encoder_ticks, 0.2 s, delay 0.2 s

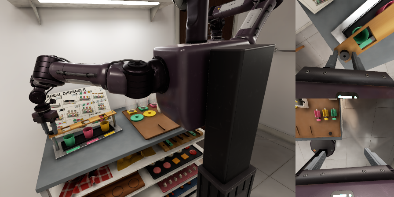R joints 7 144 -8 102 -78 52 97, 361 -468 1210, 0 0 -100, 7 -100 0, 110. L joints 107 55 -135 50 -72 27 -128, 514 580 936, 0 0 -100, -55 -83 0, 39. Torso joints 744. Base. Camera -353 398 1355, 84 -40 -36, -46 -89 -8
2130,3686,1960,3211,1164,2645,3152,110,3267,2678,511,2615,1234,2355,587,39,744,0,0,2048

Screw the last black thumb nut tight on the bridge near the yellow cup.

2130,3686,1960,3212,1164,2645,3152,110,3301,2684,511,2632,1205,2346,583,39,744,0,0,2048
